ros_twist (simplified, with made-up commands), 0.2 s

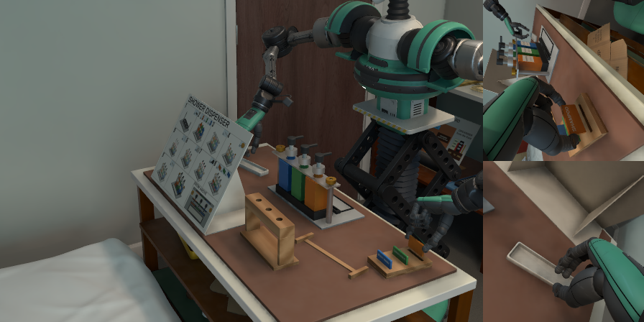R 449 -165 878, 0 0 -100, 98 21 0, 14, tips 15 33 124, 24 61 125, 6 61 125, -10 40 66, -22 39 60. L 366 520 885, 56 -4 -83, 7 100 0, 32, tips 15 -14 124, 15 -76 125, 6 -45 63, -10 -42 56, -22 -42 51. Base. Camera 1292 1424 1627, -42 -82 -40, -89 46 -1

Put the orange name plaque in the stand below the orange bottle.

right_twist: {linear: {x: 0.000, y: 0.000, z: 0.000}, angular: {x: 0.00, y: 0.00, z: 0.00}}
right_gripper: {position: 0.013}
right_thumb: {thumb_x: 0.000, thumb_y: 0.000, thumb_z: 0.000}
right_index: {index_x: 0.000, index_y: 0.000, index_z: 0.000}
right_middle: {middle_x: 0.000, middle_y: 0.000, middle_z: 0.000}
right_ring: {ring_x: 0.000, ring_y: 0.000, ring_z: 0.000}
right_little: {little_x: 0.000, little_y: 0.000, little_z: 0.000}
left_twist: {linear: {x: 0.001, y: -0.145, z: 0.098}, angular: {x: -0.02, y: 0.03, z: 0.04}}
left_gripper: {position: 0.017}
left_thumb: {thumb_x: 0.000, thumb_y: 0.000, thumb_z: 0.000}
left_index: {index_x: 0.000, index_y: 0.000, index_z: 0.000}
left_middle: {middle_x: 0.000, middle_y: 0.000, middle_z: 0.000}
left_ring: {ring_x: 0.000, ring_y: 0.000, ring_z: 0.000}
left_little: {little_x: 0.000, little_y: 0.000, little_z: 0.000}
cmd_vel: {linear: {x: 0.000, y: 0.000}, angular: {z: 0.00}}
